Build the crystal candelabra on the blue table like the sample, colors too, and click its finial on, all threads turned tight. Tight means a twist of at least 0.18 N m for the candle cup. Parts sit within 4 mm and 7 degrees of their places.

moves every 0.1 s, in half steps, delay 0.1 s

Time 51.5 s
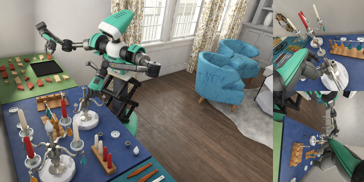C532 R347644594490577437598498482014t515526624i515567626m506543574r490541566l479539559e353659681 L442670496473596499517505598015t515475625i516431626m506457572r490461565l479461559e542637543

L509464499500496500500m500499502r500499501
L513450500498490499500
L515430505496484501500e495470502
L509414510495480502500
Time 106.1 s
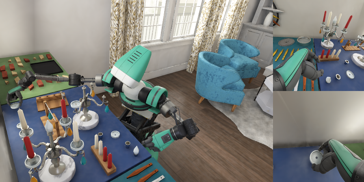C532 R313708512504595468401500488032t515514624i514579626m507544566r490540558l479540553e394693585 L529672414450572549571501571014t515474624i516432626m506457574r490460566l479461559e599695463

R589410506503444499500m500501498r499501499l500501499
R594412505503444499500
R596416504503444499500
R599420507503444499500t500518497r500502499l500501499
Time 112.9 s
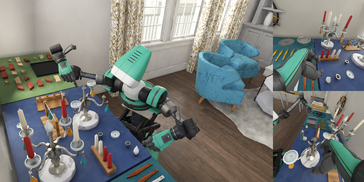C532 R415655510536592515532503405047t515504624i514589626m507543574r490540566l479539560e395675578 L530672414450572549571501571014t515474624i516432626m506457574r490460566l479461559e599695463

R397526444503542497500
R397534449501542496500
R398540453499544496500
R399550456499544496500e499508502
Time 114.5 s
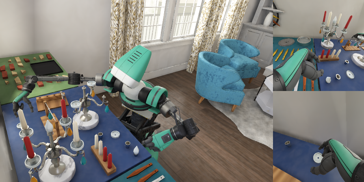C532 R342704482536582455421501439047t515504624i514589626m507543574r490540566l479539560e394690582 L529672414450572549571501571014t515474624i516432626m506457574r490460566l479461559e599695463

R478548496494524498500
R489528496496514499500
hold
hold
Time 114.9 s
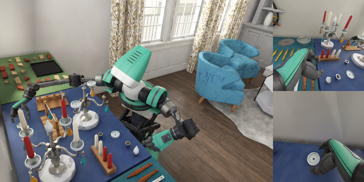C532 R336715481529579446411501454047t515504624i514589626m507543574r490540566l479539560e394694585 L529672414450572549571501571014t515474624i516432626m506457574r490460566l479461559e599695463

hold
R506508496502502501500
R508518488
R510524482
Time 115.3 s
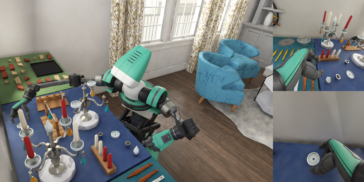C532 R337716480528579445410501455047t515504624i514589626m507543574r490540566l479539560e394695585 L529672414450572549571501571014t515474624i516432626m506457574r490460566l479461559e599695463

R510524484
R508518488
R505512491
hold
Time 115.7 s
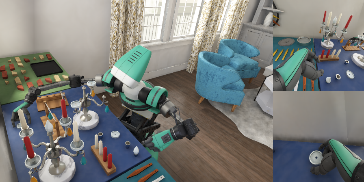C532 R338720477528579446410501456047t515504624i514589626m507543574r490540566l479539560e394696584 L529672414450572549571501571014t515474624i516432626m506457574r490460566l479461559e599695463

R501502498
Ri501500499
hold
hold
Rt500505500i500496500
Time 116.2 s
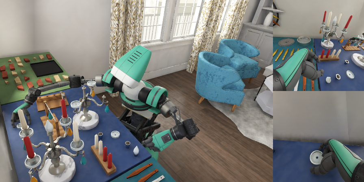C532 R338721477528579446410501456047t515504624i515589625m507543574r490540566l479539560e394697584 L529672414450572549571501571014t515474624i516432626m506457574r490460566l479461559e599695463

Ri500493500
Rt500505500
Rt500504500i500494500
Rt500504500i500495500
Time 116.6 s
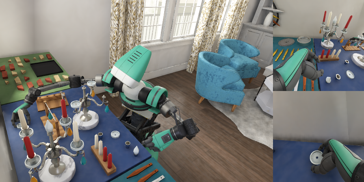C532 R338721477528579446410501456039t515509624i515582625m507543574r490540566l479539560e394697584 L529672414450572549571501571014t515474624i516432626m506457574r490460566l479461559e599695463

Rt500504500i500495500
Rt500504500i500495500
Ri500497500
Rt501510499i501491499m500500497r500500498l500500498
Rt501517498i502484498r500500497
R500494500t501517498i502483497m500500497r500500497l501500497
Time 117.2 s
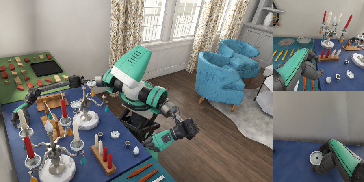C532 R338721477528579446410501456034t515512624i515578625m507543574r490540565l479539559e394697584 L529672414450572549571501571014t515474624i516432626m506457574r490460566l479461559e599695463

R502482501t501518498i502481497m500500497r500500497
R504468499m500500497r500500497l501501497
R511458498i501482497m500500497r500500497
R523448495500496500500m500500497r500500497l500500498
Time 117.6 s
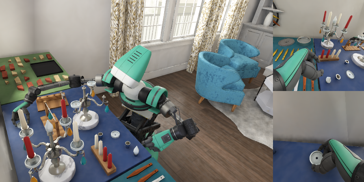C532 R339718477528579446410501456033t515512624i516577625m507543569r490540561l479539556e394696583 L529672414450572549571501571014t515474624i516432626m506457574r490460566l479461559e599695463

R535438491500492500500m500500497r500501497l500500498e499476502
R548424489500486500500
R562412486500480500500m500500497r500501498l500501498
R573408485501476498500
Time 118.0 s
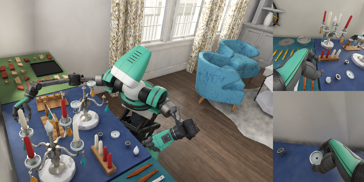C532 R345706475530579447413501451033t515512624i515577625m507543566r490541558l479540553e394692583 L529672414450572549571501571014t515474624i516432626m506457574r490460566l479461559e599695463

R579408486501474498500
R583410487501472498500m500501499r499501499l500501499
R587412488498472499500
R588416491498472499500
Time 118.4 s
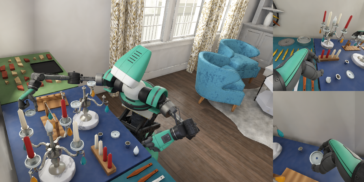C532 R360688472539579453422502437033t515512624i515577625m507544563r490541557l479541551e394687580 L529672414450572549571501571014t515474624i516432626m506457574r490460566l479461559e599695463

R592420492500472500500m500501500r500501499e504468478
R596422493501470498500e506466477
R599426497500468500500
R600432499500468500500
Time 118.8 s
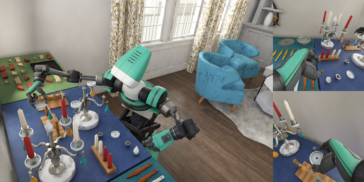C532 R379672471548579461436501423034t515512624i515577625m507545563r490542556l478541551e395681576 L529672414450572549571501571014t515474624i516432626m506457574r490460566l479461559e599695463

R601436502500468500500
R605440503500466500500
R608446506500464500500
R613452510500464500500
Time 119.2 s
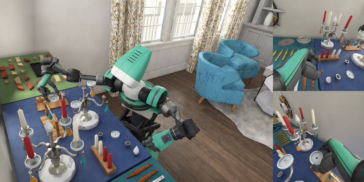C532 R399659471555579473454501411034t515512624i515577625m507545563r490542556l478541551e396676570 L529672414450572549571501571014t515474624i516432626m506457574r490460566l479461559e599695463

R614460515500462500500e510480472
R617468518502462501500e511482476
R615478522501460503500
R618486527499460502500
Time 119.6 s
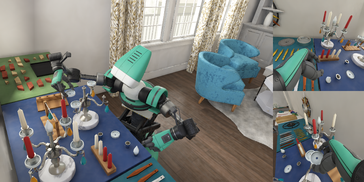C532 R422651475560579488478501402034t515512624i515577625m507545563r490542556l478541551e398673564 L529672414450572549571501571014t515474624i516432626m506457574r490460566l479461559e599695463

R616496532500458500500
R614510538502458501500
R611520541502458501500
R598528541502460501500e503516484
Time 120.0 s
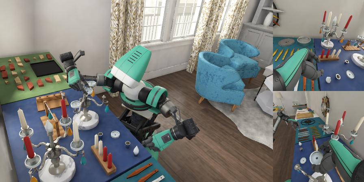C532 R446650481559580505507501400034t515512624i515577625m507545563r490542556l478541551e400673559 L529672414450572549571501571014t515474624i516432626m506457574r490460566l479461559e599695463

R580532537502464501500
R557530531502472501500
R539526522500480500500
R521516514500488500500
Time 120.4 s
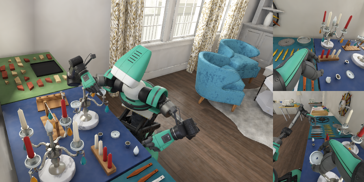C532 R462656490555581520531503405034t515512624i515577625m507545563r490542556l478541551e401677556 L530672414450572549571501571014t515474624i516432626m506457574r490460566l479461559e599695463

R510508508
hold
hold
hold
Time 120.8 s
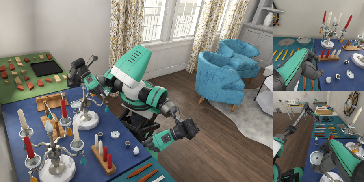C532 R465658492554581523536503407034t515512624i515577625m507545563r490542556l478541551e401679556 L529672414450572549571501571014t515474624i516432626m506457574r490460566l479461559e599695463

R499500497
R499500496
R499502496501500498500
R499506497
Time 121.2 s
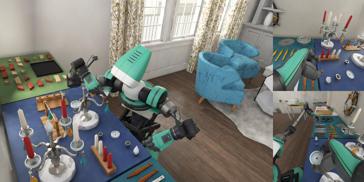C532 R465659491554581523536503407034t515512624i515577625m507545563r490542556l478541551e401679556 L529672414450572549571501571014t515474624i516432626m506457574r490460566l479461559e599695463

R498510499
R499510502
R501510503
R502508501
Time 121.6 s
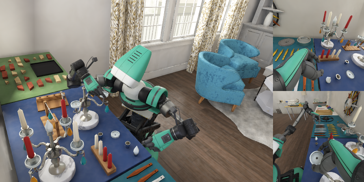C532 R465660491555580523536503407034t515512624i515577625m507545563r490542556l478541551e400680556 L529672414450572549571501571014t515474624i516432626m506457574r490460566l479461559e599695463

R500508500
R498510499
R497510501
R499510502
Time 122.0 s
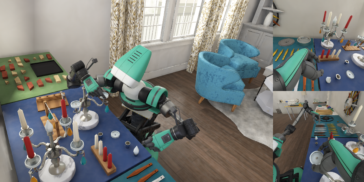C532 R465663491555580523536503407034t515512624i515577625m507545563r490542556l478541551e400681556 L529672414450572549571501571014t515474624i516432626m506457574r490460566l479461559e599695463

R501506503
R500504500
R500500500
hold
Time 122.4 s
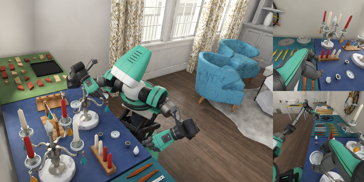C532 R465664491555580523536503407034t515512624i515577625m507545563r490542556l478541551e400682557 L530672414450572549571501571014t515474624i516432626m506457574r490460566l479461559e599695463

hold
Rt500510499i501491499
Rt501500500i500499500
Rt500499500i500501500
Rt500499500i500501500
Rt500498500i500502500
Rt500498500i500503500
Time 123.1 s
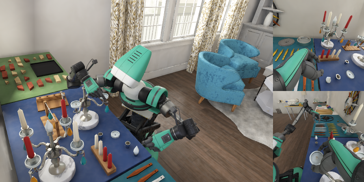C532 R465664491555580523536503407037t516510624i515579625m507545563r490542556l478541551e400682557 L529672414450572549571501571014t515474624i516432626m506457574r490460566l479461559e599695463

Rt500495500i500508500m500499504r500500503l500500502
Rt500497500i500506500m500500506r500499503l500499503
Rt500499500i500504500m500500506r500498507l501498506
Rm500500506r500500504
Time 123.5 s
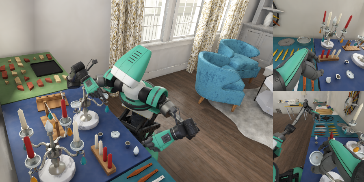C532 R465664491555580523536503407044t515506624i515586625m507544567r490542558l478541553e400682557 L529672414450572549571501571014t515474624i516432626m506457574r490460566l479461559e599695463

R498496499m500499505r500500504l500500503
R492488497r500500502l500500502
R489480496r500500502
R487478495r500500502
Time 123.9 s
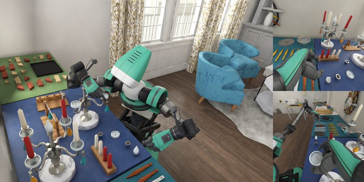C532 R464663491555580523536503407044t516507624i515587625m507544573r490541563l478540558e400682557 L529672414450572549571501571014t515474624i516432626m506457574r490460566l479461559e599695463

R487478495m500500501l500500501
R487480495r500499501
R491484497r500499501
R494490498
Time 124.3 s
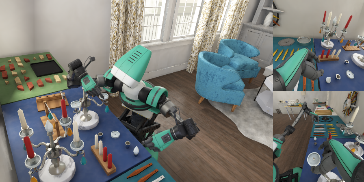C532 R461659489555580523536503407044t516507624i515587625m507544574r490541565l478539559e401679555 L529672414450572549571501571014t515474624i516432626m506457574r490460566l479461559e599695463

hold
hold
hold
R482490491500508500500t499505500i500495500
R462480482502518501500t499511500i500490500
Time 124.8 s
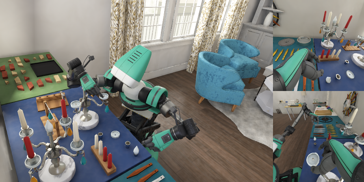C532 R461658489555580523536503407044t516507624i515587625m507544574r490540566l478539559e401679555 L529672414450572549571501571014t515474624i516432626m506457574r490460566l479461559e599695463

R433472468504528501500t500504500i500496500m500500499l501500500e500472513
R415472457504536501500t500499500i500499500m499500500
R399480450506540502500t500502500i500497500
R393492448505542504500t500503500
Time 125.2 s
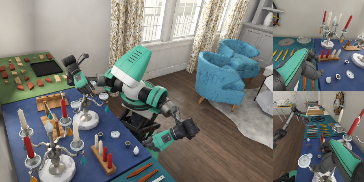C532 R449653483558580515519505402035t515512625i515580625m506544574r490540566l479539559e401674556 L529672414450572549571501571014t515474624i516432626m506457574r490460566l479461559e599695463

R392506445506544506500t500504500
R394518446506544506500t500504500i500495500
R398532447506544506500t501510498i501489498m501500497r500500498l500500498
R400542446506546508500t500501500i500498500m501500500r499500500l500500501e500496506
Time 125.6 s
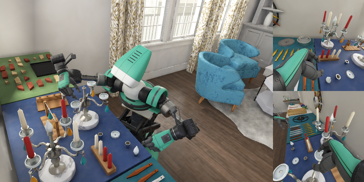C532 R428654472558581502490509401028t515516625i515576626m506544574r490540566l479539559e402671556 L529672414450572549571501571014t515474624i516432626m506457574r490460566l479461559e599695463

R404554447505548510500i500504500m500500501r500500501
R408560448504548512500i499506501r500500501l500500501
R412568450502548511500
R415572451502548511500
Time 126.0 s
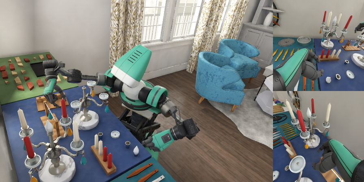C532 R408664461552585488459512409026t515518624i515575625m506544574r490540566l479539560e402671557 L530672414450572549571501571014t515474624i516432626m506457574r490460566l479461559e599695463

R419578452502550511500
R424584452502550511500
R427586453500552511500e500518487
R431590455500552511500e503518484
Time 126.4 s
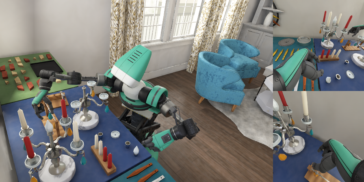C532 R391679451539588474431510428027t515517625i515576626m506544574r490540566l479539559e402674555 L529672414450572549571501571014t515474624i516432626m506457574r490460566l479461559e599695463

R433590455500552513500e509520475
R438590455498552512500e515522465
R446584460499548510500e520520462
R455576465497542508500
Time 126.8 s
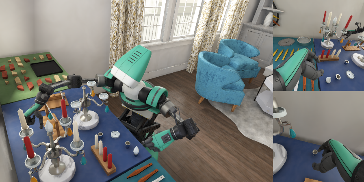C532 R377696442522591464410504456027t515517625i515576626m506544574r490540566l479539559e403678550 L529672414450572549571501571014t515474624i516432626m506457574r490460566l479461559e599695463

R469556474498532506500
R481538483499522504500
R491518490
R498506495499504502500
